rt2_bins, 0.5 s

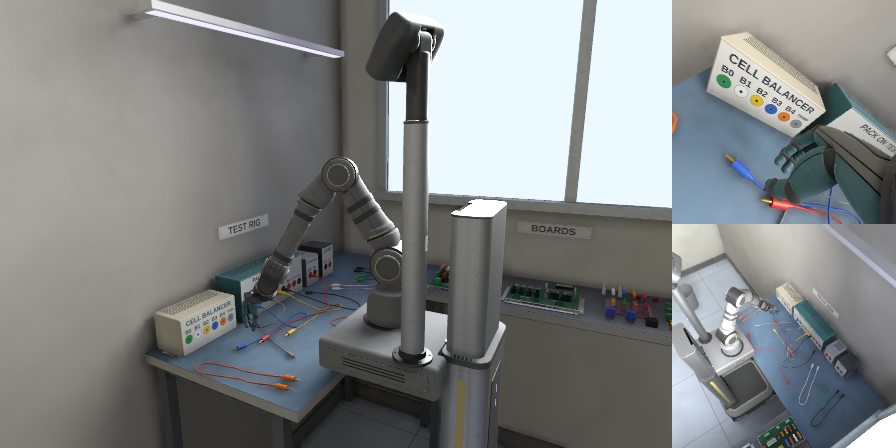R 451 122 62, 1 10 -99, 94 -35 -3, 19, tips 13 24 105, 18 55 105, 3 55 106. Base. Camera -371 994 625, 50 -84 -22, -86 -51 -2

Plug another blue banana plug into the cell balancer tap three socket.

0 135 145 98 129 127 130 196 128 128 128 128 128 128 128 128 128 128 128 128
